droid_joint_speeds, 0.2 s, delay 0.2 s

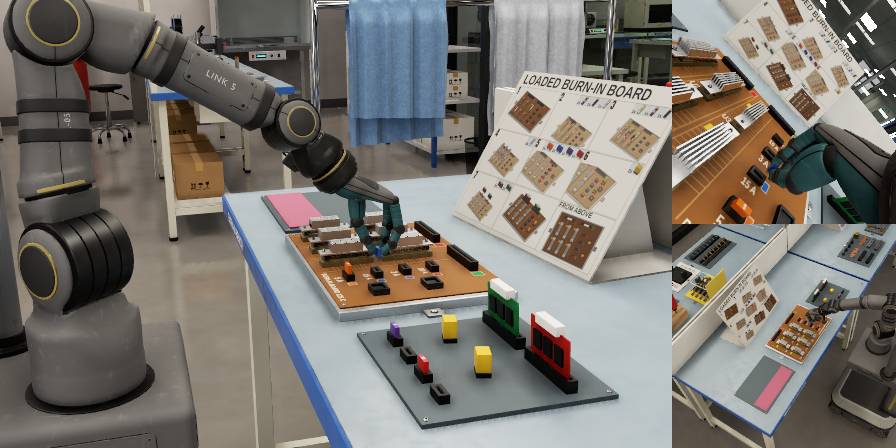R joints 47 -12 61 128 -3 19 20, 453 103 862, 7 -1 -100, 100 -1 7, 1, tips 13 33 104, 19 46 105, 4 46 105. Torso joints 395. Base. Camera 143 -912 1185, 23 94 -26, 97 -25 -3

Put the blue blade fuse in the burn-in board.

[-0.01, -0.01, 0.00, 0.01, 0.00, -0.01, 0.01, 1.00, 0.000, 0.000, 0.000, 0.000, 0.000, 0.000, 0.000, 0.000, 0.000, 0.000, 0.000, 0.000, 0.00]
